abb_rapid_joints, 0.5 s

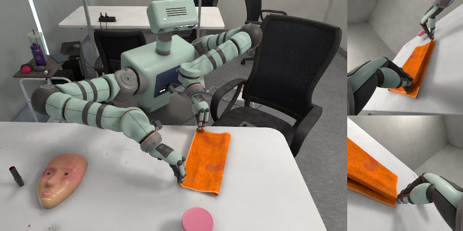R joints 68 107 -49 119 83 -43 55, 549 -353 29, 34 6 -94, 93 15 34, 0, tips 12 36 105, 18 40 105, 4 41 107. L joints 131 28 -87 115 -154 90 -90, 438 -148 29, 29 -25 -92, -91 23 -35, 0, tips 12 -40 104, 19 -44 106, 4 -31 101. Torso joints 171. Camera 881 -682 603, -59 54 -61, 68 73 0
T_ROB_R: MoveAbsJ [67.6,106.9,-49.1,119.2,82.8,-43.1,54.6], vmax, fine, tool0;
T_ROB_R: g_MoveTo 0.0;
T_ROB_R: Set_thumb [12.1,36.0,105.5];
T_ROB_R: Set_index [17.9,40.4,104.9];
T_ROB_R: Set_middle [4.3,41.0,106.6];
T_ROB_L: MoveAbsJ [131.0,27.9,-87.4,114.9,-153.6,89.6,-90.1], vmax, fine, tool0;
T_ROB_L: g_MoveTo 0.0;
T_ROB_L: Set_thumb [12.3,-40.4,104.3];
T_ROB_L: Set_index [19.1,-43.5,106.0];
T_ROB_L: Set_middle [4.2,-30.7,100.9];
Set_torso [170.9];

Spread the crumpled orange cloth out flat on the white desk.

T_ROB_R: MoveAbsJ [65.5,107.7,-50.2,120.2,79.3,-40.1,55.9], vmax, fine, tool0;
T_ROB_R: Set_thumb [15.0,59.5,95.9];
T_ROB_R: Set_index [15.7,26.7,98.5];
T_ROB_R: Set_middle [4.1,31.6,101.3];
T_ROB_L: MoveAbsJ [130.7,26.2,-88.9,115.2,-155.1,89.8,-87.7], vmax, fine, tool0;
T_ROB_L: g_MoveTo 0.1;
T_ROB_L: Set_thumb [14.9,-58.9,95.9];
T_ROB_L: Set_index [16.3,-26.9,98.4];
T_ROB_L: Set_middle [4.1,-31.5,101.1];
